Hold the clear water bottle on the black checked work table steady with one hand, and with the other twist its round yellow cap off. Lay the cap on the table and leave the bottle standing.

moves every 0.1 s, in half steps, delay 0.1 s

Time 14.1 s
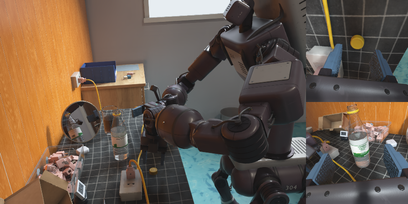C522 R479622510428500431431500572094e538627625 L492646461490599499599510488054e551588395

L541408503495516529500e530442463
L551420504494514527500e533444466
L552434506494512523500e530452473
L547454504495510517500
L535472502496506513500
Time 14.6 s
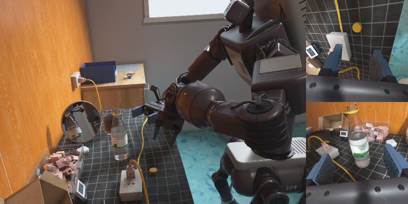C522 R479622510428500431431500572094e538627625 L503625462467594497592531475054e558575387

L518486501499504506500
L506494501
hold
hold
hold
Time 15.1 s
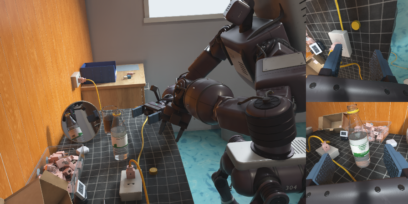C522 R479622510428500431431500572094e538627625 L507622462463593497590535473054e561572385

L500500500
hold
hold
hold
hold
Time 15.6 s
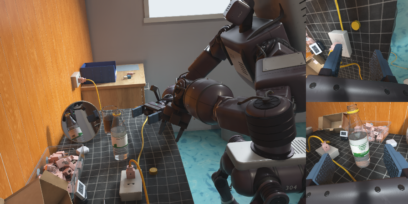C522 R479622510428500431431500572094e538627625 L507622462463593497590535473054e561572385

hold
hold
hold
hold
hold
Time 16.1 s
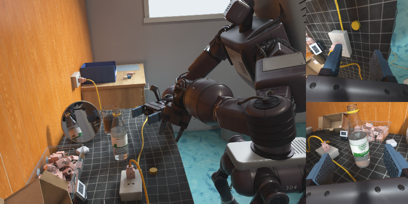C522 R479622510428500431431500572094e538627625 L507622462463593497590535473054e561572385

hold
hold
hold
hold
hold
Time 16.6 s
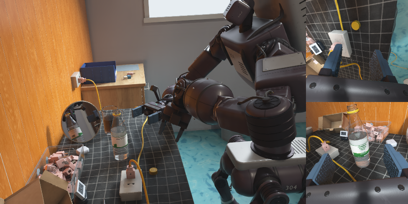C522 R479622510428500431431500572094e538627625 L507622462463593497590535473054e561572385

done
